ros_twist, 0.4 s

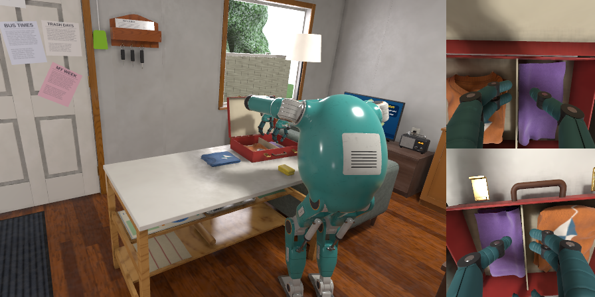R 479 122 107, 9 3 -100, -32 95 0, 28, tips 0 -23 145, 12 23 147, -12 22 146. L 632 176 110, 10 4 -99, 31 -95 0, 28, tips 0 23 145, 12 -22 146, -12 -22 146. Base. Camera -1242 769 684, 93 -15 -34, -14 -99 6

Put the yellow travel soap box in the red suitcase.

right_twist: {linear: {x: -0.005, y: 0.019, z: 0.094}, angular: {x: 0.00, y: 0.00, z: 0.00}}
right_gripper: {position: 0.028}
right_thumb: {thumb_x: 0.000, thumb_y: 0.000, thumb_z: 0.000}
right_index: {index_x: 0.000, index_y: 0.000, index_z: 0.000}
right_middle: {middle_x: 0.000, middle_y: 0.000, middle_z: 0.000}
left_twist: {linear: {x: -0.010, y: 0.020, z: 0.092}, angular: {x: 0.00, y: 0.00, z: 0.00}}
left_gripper: {position: 0.028}
left_thumb: {thumb_x: 0.000, thumb_y: 0.000, thumb_z: 0.000}
left_index: {index_x: 0.000, index_y: 0.000, index_z: 0.000}
left_middle: {middle_x: 0.000, middle_y: 0.000, middle_z: 0.000}
cmd_vel: {linear: {x: 0.000, y: 0.000}, angular: {z: 0.000}}
